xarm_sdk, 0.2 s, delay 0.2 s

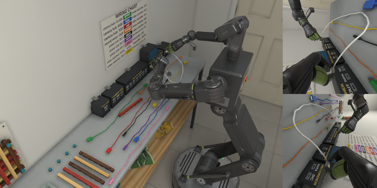R 576 -406 978, 78 -2 -62, 3 100 0, 4, tips 17 34 124, 16 61 125, 7 45 62, -10 43 56, -22 42 50. L 579 -137 978, 76 -4 -65, 4 100 -1, 3, tips 15 -34 124, 17 -59 126, 7 -45 63, -10 -43 56, -22 -42 51. Base. Camera -134 1199 1911, 41 -67 -62, -86 -51 -1
right.set_servo_cartesian([575.7, -405.8, 978.5, -179.6, 51.4, 178.8])
right.set_gripper_position(35)
right.move_thumb(16.9, 33.8, 123.8)
right.move_index(16.4, 60.8, 124.9)
right.move_middle(6.5, 44.8, 62.3)
right.move_ring(-10.0, 43.4, 55.8)
right.move_little(-22.2, 41.7, 50.2)
left.set_servo_cartesian([579.1, -137.2, 977.7, -179.1, 49.5, 178.4])
left.set_gripper_position(30)
left.move_thumb(14.6, -33.8, 123.9)
left.move_index(16.9, -59.1, 125.9)
left.move_middle(6.6, -45.1, 62.9)
left.move_ring(-9.8, -43.1, 55.7)
left.move_little(-21.8, -41.6, 51.2)
base.move(0.0, 0.0, 0.0)

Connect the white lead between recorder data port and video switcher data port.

right.set_servo_cartesian([600.0, -407.3, 917.5, -178.7, 52.2, 180.2])
right.set_gripper_position(0)
right.move_thumb(17.7, 45.1, 120.3)
right.move_index(17.9, 48.8, 121.0)
right.move_middle(6.5, 44.9, 62.3)
right.move_ring(-10.1, 43.6, 55.7)
right.move_little(-22.0, 41.7, 50.0)
left.set_servo_cartesian([604.7, -138.3, 914.8, -178.8, 50.5, 178.0])
left.set_gripper_position(0)
left.move_thumb(17.0, -45.5, 119.9)
left.move_index(17.4, -45.3, 120.9)
left.move_middle(6.6, -45.1, 61.9)
left.move_ring(-10.0, -43.3, 55.5)
left.move_little(-21.5, -41.6, 51.2)
base.move(0.0, -0.1, 0.0)
